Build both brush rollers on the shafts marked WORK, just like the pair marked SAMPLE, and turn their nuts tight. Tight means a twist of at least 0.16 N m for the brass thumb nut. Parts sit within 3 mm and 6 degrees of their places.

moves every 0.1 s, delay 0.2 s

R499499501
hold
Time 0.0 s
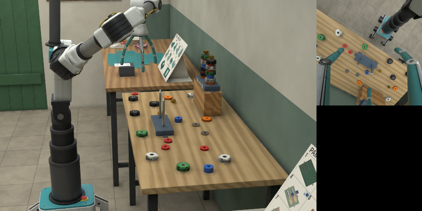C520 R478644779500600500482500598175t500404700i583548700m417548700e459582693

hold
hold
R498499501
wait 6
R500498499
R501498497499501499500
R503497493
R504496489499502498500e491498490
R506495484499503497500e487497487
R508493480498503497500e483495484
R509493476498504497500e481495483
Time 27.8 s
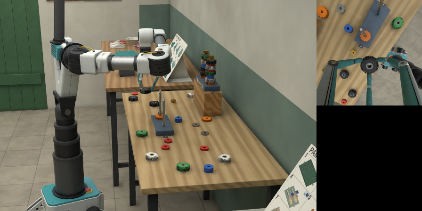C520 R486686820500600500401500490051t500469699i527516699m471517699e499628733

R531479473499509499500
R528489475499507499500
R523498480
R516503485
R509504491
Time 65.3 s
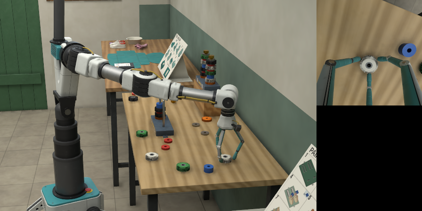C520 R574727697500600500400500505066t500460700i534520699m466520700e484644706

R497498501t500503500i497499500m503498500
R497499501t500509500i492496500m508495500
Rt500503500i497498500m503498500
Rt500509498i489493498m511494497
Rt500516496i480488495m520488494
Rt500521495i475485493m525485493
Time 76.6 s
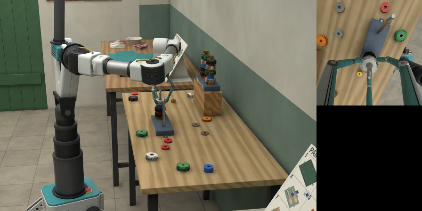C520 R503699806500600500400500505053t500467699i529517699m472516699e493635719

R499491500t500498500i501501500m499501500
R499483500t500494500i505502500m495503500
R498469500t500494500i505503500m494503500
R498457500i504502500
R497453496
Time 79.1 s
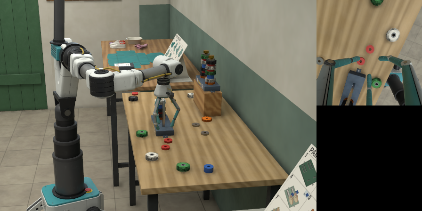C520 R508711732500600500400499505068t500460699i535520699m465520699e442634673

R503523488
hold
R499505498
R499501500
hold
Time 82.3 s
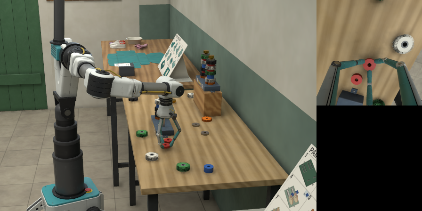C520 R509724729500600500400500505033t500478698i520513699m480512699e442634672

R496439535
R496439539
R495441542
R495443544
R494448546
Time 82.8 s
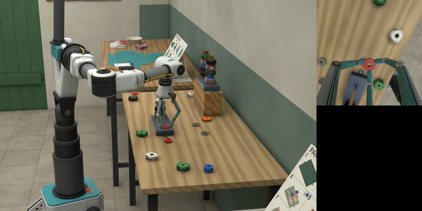C520 R508702741501600500400501505033t500478698i520513699m480512699e450633676

R494453548i478484492m523484491
R494459551e541493527
R494465552e541490530
R494471554
R494477556
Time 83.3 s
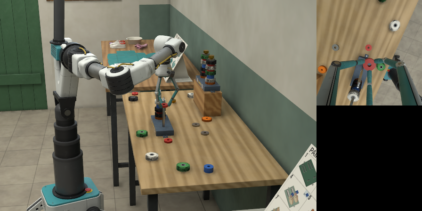C520 R507683759500600500400500505033t500478698i520512699m481512699e466632686

R494484559
R493489562
R493494566
R493498568e537494551
R493501564e532495549
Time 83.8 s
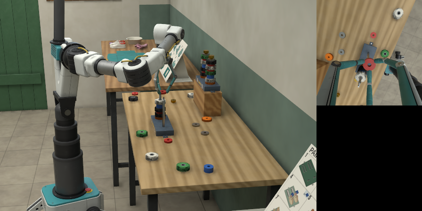C520 R505676784500600500400500505033t500478698i520512699m481512699e483628703

R493503556e525495542
R494505542
R496505528t500518495i478484491m522483491
R497504515
hold
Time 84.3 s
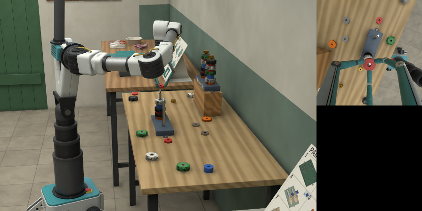C520 R503677804500600499400500506033t500478698i520512699m481512699e493626720

hold
hold
hold
R498504501
R498510501
R498517501
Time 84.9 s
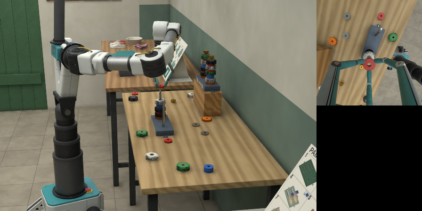C520 R503678806500600500400500505033t500477699i520511699m480511699e494627721

R498521501
R498524501
R498526501
R499527501
R498527501
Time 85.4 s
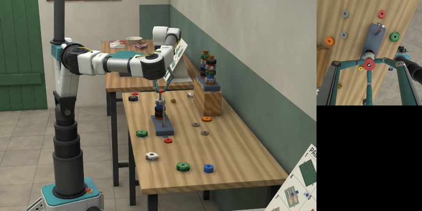C520 R503687806500600500400500505033t500477699i520511699m480511699e494630720

R499522501
R498515501
R499508500
hold
hold
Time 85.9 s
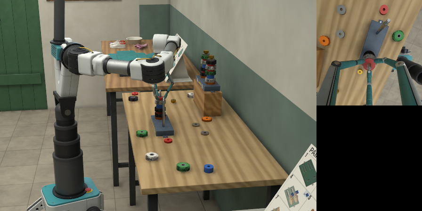C520 R503695806500600500400500505033t500477699i520511699m480511699e493634719

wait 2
R498498501t500509497i489492496m511491496
R498497501t500501500i500500501m500500501
Rt500499500i501501500m499501500
R499496501t500499500i501501500m499501500
R499491501t500498500i501500499m499500499
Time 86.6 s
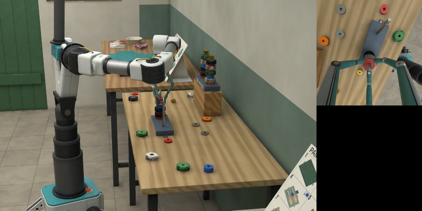C520 R503695806500600500400500505036t500476699i522512700m479512700e493634719

R499484500t500498500i502501500m498501500
R499471500t500492500i507504500m492504500
R500461498t500487500i512507500m488507500
R504457492t500483500i515509500m485509500
R510460484t500485500i513508500m487508500
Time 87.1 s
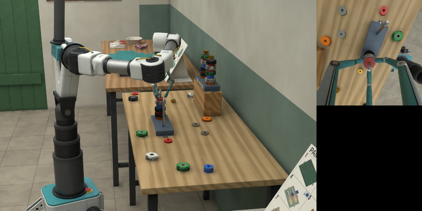C520 R503690806500600500400500505049t500469699i527515699m473515699e493631720

R518469471e487488477
R525479460m496502500e482495468
R528489450e477498462
R527497444e474506459
R524505438e469506456
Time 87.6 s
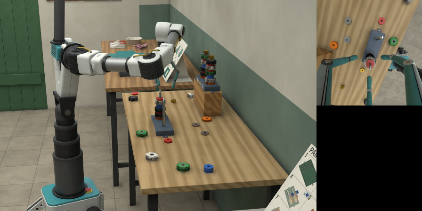C520 R509677797500600500400500506085t500451699i542524699m458524699e489627712

R520510434
R517515430
R513518429
R510520428
R508522428
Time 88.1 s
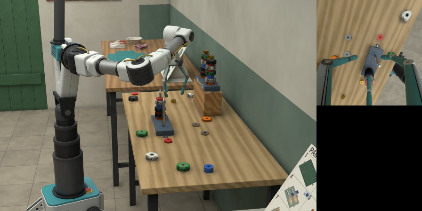C520 R518680772500600500400500505085t500451699i542524699m458524699e476630695

R506522428
R505523429
R504524428
R505524428
R504524428
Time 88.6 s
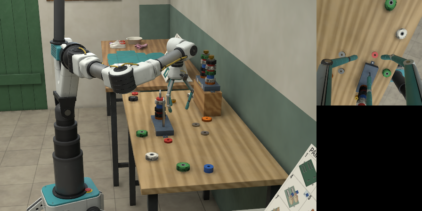C520 R522689744500600500400500505085t500451699i542524699m458524699e458633681

R504524429
R504524429
R504524428e473502487
R504524428e476503490
R505525429
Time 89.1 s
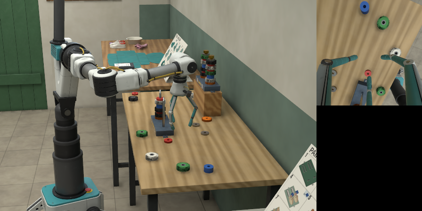C520 R524700716500600500400500505085t500451699i542524699m458524699e444633673

R504526430
R504528433
R503527442
R502526453
R501522469
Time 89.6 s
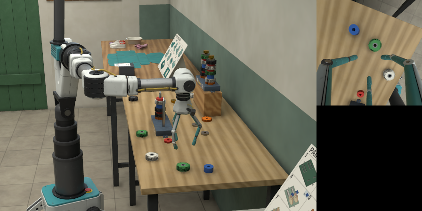C520 R526710688499600501400499505085t500451699i542524699m458524699e438634671

R500517481
R499510491
hold
hold
hold
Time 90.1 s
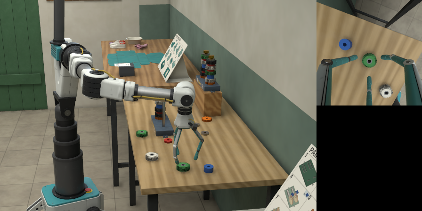C520 R527718677500600500400500505085t500451699i542524699m458524699e438633671

hold
R499504501t500505500i496497500m504497500
R498511502
R498518502t500505500i496498500m504498500
R498521502t500505500i496498500m504498500
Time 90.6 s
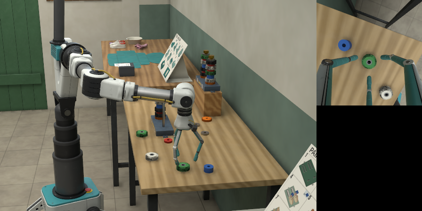C520 R527720677500600500400500505078t500455699i539522699m461522699e438634671

R498519502t500505500i493496500m507496500
R499514502t500501500i499499500m502499500
Rt500505499i494497499m506497499
Rt500499500i501501500m499501500
hold
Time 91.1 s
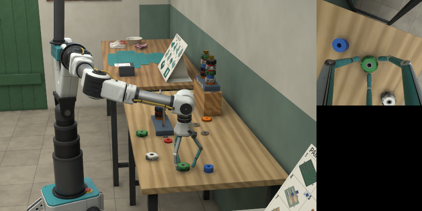C520 R527727678500600500400500505065t500461699i534519699m467519699e439634671

hold
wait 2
R498499500t500505500i496497500m505497500
Rt500511500i491495500m509495500
R498500501t500504499i494497499m506496499
R499499501t500500501i499500500m501499500
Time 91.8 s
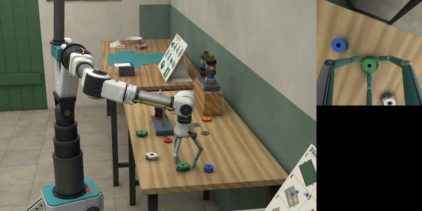C520 R527727677500600500400500505061t500463699i532519699m468518700e439634671

Rt500506499i492495498m509495498
R499498501t500515497i483490496m518490495
R499492501t500520495i475485493m526486492
R498485502
R497474507e499502499
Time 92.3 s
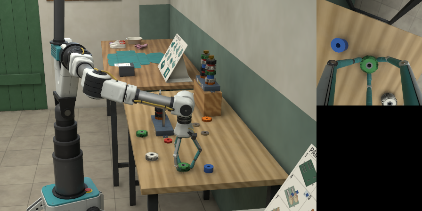C520 R527728677500600500400500505052t500468699i528517699m472516699e439634671

R496466514e497502499
R494458528e497501499
R492454540e497501499
R489453550
R488454556
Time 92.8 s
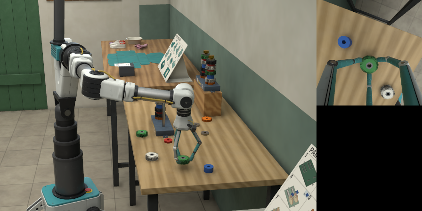C520 R526715684501600500400501505051t500468699i528516699m473516699e437634671

R487456559
R487457561
R487458562i475486493
R486459563
R486460564
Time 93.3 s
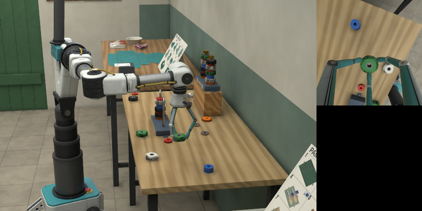C520 R522700704501600500400501506051t500468699i528516699m473516699e439633671

R486462564
R486465565
R486468567
R485472569
R485476570
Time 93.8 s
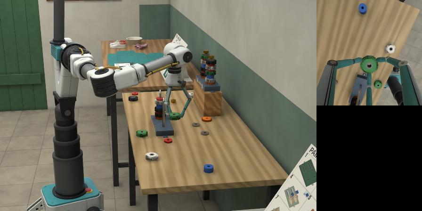C520 R517685729501600500400501505051t500468699i528517699m472516699e450633676

R485481572e542495526
R485485572e543494530
R485489573
R484492573
R484495574
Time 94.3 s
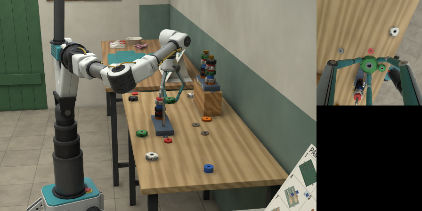C520 R512678757500600500400500506051t500468699i528517699m472516699e468631688

R484497574
R484499574e540495548
R484500572e537494550
R485500567
R487500559
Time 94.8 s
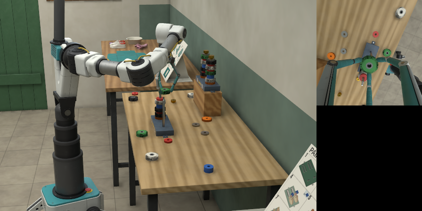C520 R507676785500600499400500505051t500468699i528517699m472516699e486629707

R490499545
R492499531
R495499517
hold
R498499503
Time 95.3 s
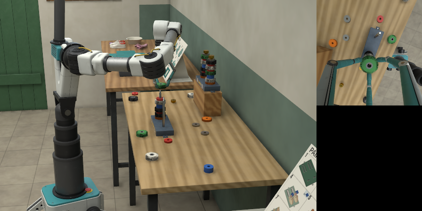C520 R503677806500600500400500505051t500468699i528517699m472516699e494627721

hold
hold
R498504501
R498509501
R498515501
R498518501
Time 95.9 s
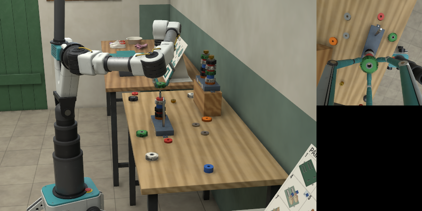C520 R503677806500600500400500505051t500468699i528517699m472516699e494628721

R498521500
R499522500
R499523500
R499522501
R498517501
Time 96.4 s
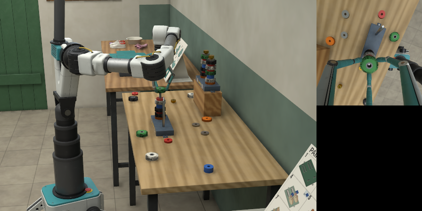C520 R503685806500600500400500505051t500468699i528517699m472516699e494632720

R498512501
R498506500
hold
hold
hold
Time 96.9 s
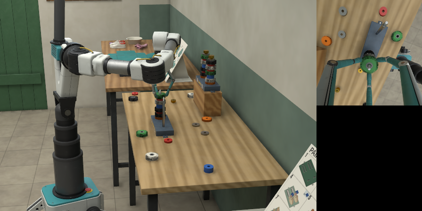C520 R503691806500600500400500505051t500468699i528517699m472516699e494634720

Rt500517496i475486492m525488492
hold
Rt500513498i481489495m519491495
Rt500504500i493496499m507497499
R499498501t500499500i501500500m499500500
R499497501i501501500
R499496501t500499500i501501500m499501500
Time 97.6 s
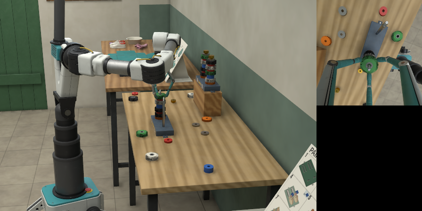C520 R503692806500600500400500505054t500467699i529517699m471516699e494634720

R498491501t500498500i501501500m498501500
R499485501t500494500i505503500m495503500
R501475500t500494500i505503500m494503500
R505470499i504502500
R516475498m498501500
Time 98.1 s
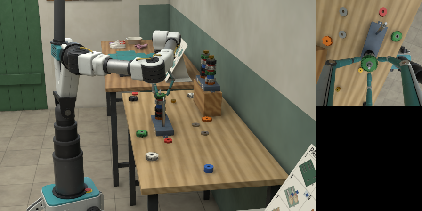C520 R503687806500600500400500505067t500460699i534520699m465520699e494632720

R528487496t500499500e499493499
R542503494
R552517491
R559529490
R561536489
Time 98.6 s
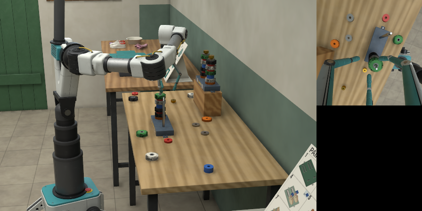C520 R515684805500600500400500505069t500459699i535521699m464520699e494630721

R560541490
R557545490
R554548491
R549551492
R539549494
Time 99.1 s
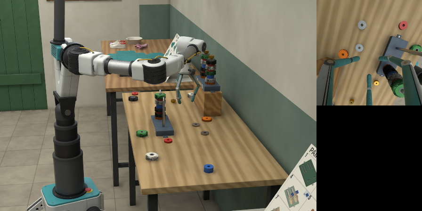C520 R538700801499600500400499505069t500459699i535521699m464520699e495636723

R529543495
R517533497
R508523498
R503513499
R500506500
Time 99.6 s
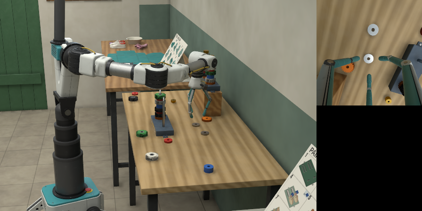C520 R550717798499600500400499505069t500459699i535521699m464520699e496643727

hold
hold
hold
R498505501t500502500i498498500m502499500
R498513501t500504500i496497500m504498500
R498522501t500504500
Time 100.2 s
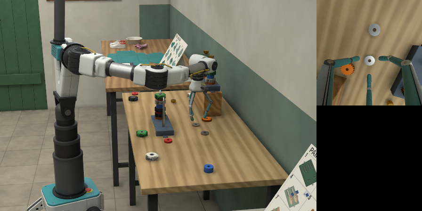C520 R550719798500600500400500505069t500459699i535521699m464520699e496643727

R498526501t500504500i496498500m504498500
R498523500t500504500i496498500m504498500
R498517500t500500501i499500500m501500500
R499509500t500505500i493496499m507496499
Rt500502500i499499500m502499500
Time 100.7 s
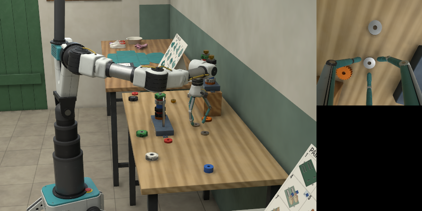C520 R550727798500600500400500506056t500465699i529517699m470517699e496647728

Rt500506499i493496499m507496499
R498500501t500500501i502501501m498501501
Ri503502501
Rt500497500i505503501m496502501
Rt500503500i498499501m502499501
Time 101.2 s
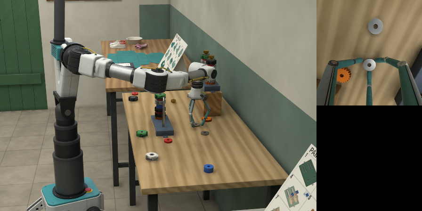C520 R550729798500600500400500506046t500470699i525514699m475515699e496647728

Rt500505500i496498500m504498500
Rm504497500
Rt500505500i495497500m505497500
Rt500505500i496497500m504497500
Ri496497500m504498500
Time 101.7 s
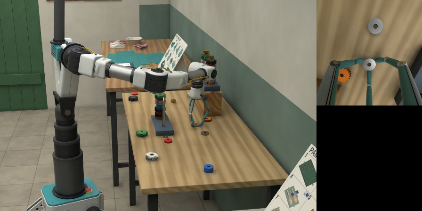C520 R550729799500600500400500505042t500473700i524514699m477514699e496647728

Rt500506498i491495497m509495497
Rt500513495i482490494m518490494
R499499500t500519493i475486490m525486490
R499493500i476486491
R498484501t500517495i476486491m524487491
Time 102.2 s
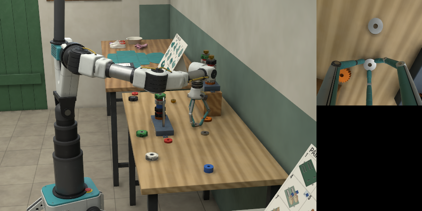C520 R550729798500600500400500505034t500478698i521513699m480511699e496647728

R491469502t500516495e500486495
R483455503m524488491
R472444504
R463438506
R455437508
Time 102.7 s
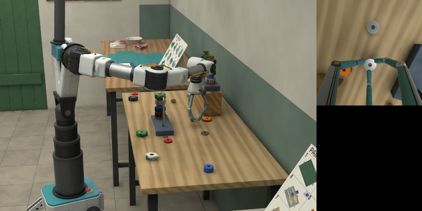C520 R545715799501600500400500505034t500478698i521513699m480511699e496642725

R451437508
R448439508
R446441509
R443445509m525489491
R442449510
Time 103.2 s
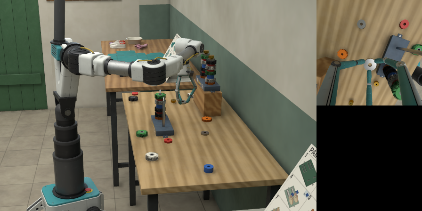C520 R528694802501600500400501505034t500478698i521513699m480511699e494634721

R443459509e499484500
R447469508e499487500
R457481507
R468490505
R480496503
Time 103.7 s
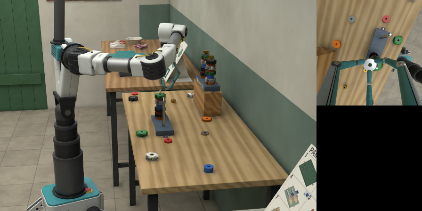C520 R506678806501600500400501505034t500478698i521513699m480512699e494628721

hold
hold
R497499501500500501500
hold
hold
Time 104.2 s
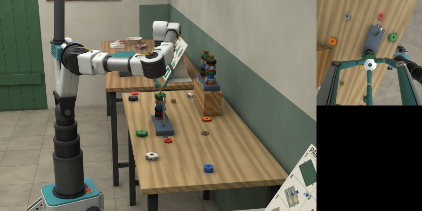C520 R503678806500600500400500505034t500478698i521513699m480512699e494628721

R500502501
R501507501
R501513501t500515496i475486491m525490491
R500517501
R499519501
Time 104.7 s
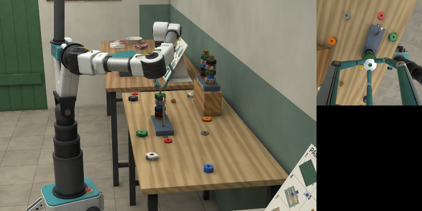C520 R503681806499600500400499505034t500479698i521513699m480512699e494629721

R499518501
R499514501
R498510500
hold
hold
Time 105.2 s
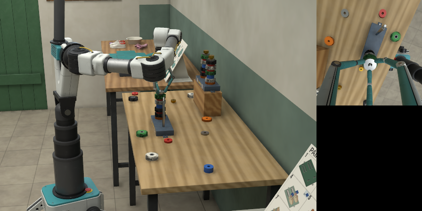C520 R503687806499600500400499505034t500479698i522513699m480513699e494632720

R499500501
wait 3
Rt500511497i480490493m519492494
R498497501t500504499i493497498m507497498
Rt500499500i501500500m499500500
R498495501t500499500i501500500m499501500
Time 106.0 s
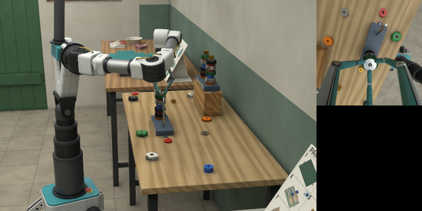C520 R503688806500600500400500505035t500478698i522513699m480513699e494632720

R499491500t500498500i501500500m499501500
R499485502t500498500i501501500m498501500
R499476507500499499500t500494500i504503500m495503500
R498470515500496499500t500491501i506504500m492504500
R498472526500486500500t500492501i505503500
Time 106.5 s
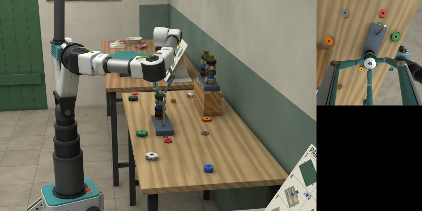C520 R504684807500600500400500505043t500473698i525515699m476515699e494631721

R498479535500475500500i503501500
R499492539500466500500t500498500e512494534
R499504539500461500500
R499515535500458500500m499500500
R498524531500457499500
